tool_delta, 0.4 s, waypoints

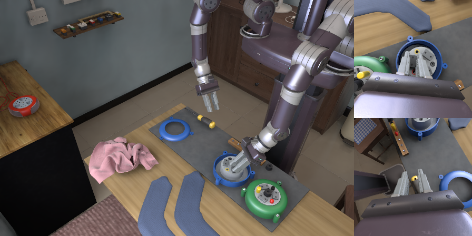R 164 847 1013, 28 79 -54, -89 0 -46, 27. L 228 896 716, -60 79 -12, -20 0 98, 20. Base. Camera 976, 0 67 75, 100 0 0

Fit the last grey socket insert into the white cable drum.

R500500500 L495500507500500500492 B500500500
